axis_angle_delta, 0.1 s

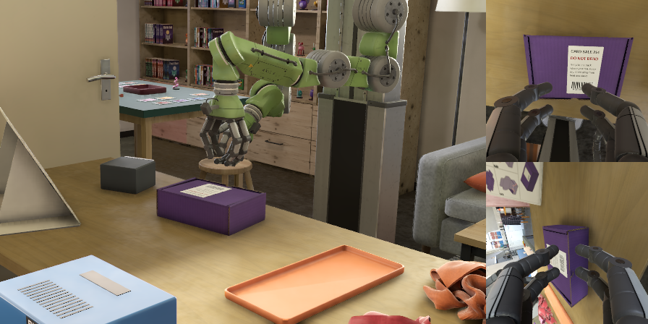R 457 -19 884, 80 14 -59, -58 -10 -81, 22, tips 19 -19 147, 18 19 147, -18 19 147, -18 -19 147. L 550 108 925, 1 0 -100, 22 -98 1, 41, tips 18 28 147, 18 -29 147, -18 -28 147, -18 29 147. Base. Camera 1545 1281 1283, -65 -72 -24, -75 66 2

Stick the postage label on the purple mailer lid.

right position: 0.0 0.0 0.0; gripper: 2.2; index: 0.0 0.0 0.0; middle: 0.0 0.0 0.0; ring: 0.0 0.1 0.0
left position: -0.2 1.0 1.4; rotation: 0.57 0.81 0.12 0.4; gripper: 4.1; thumb: 0.0 0.0 0.0; index: 0.0 0.0 0.0; middle: 0.0 0.0 0.0; ring: 0.0 0.0 0.0
base: 0.0 0.0 0.0
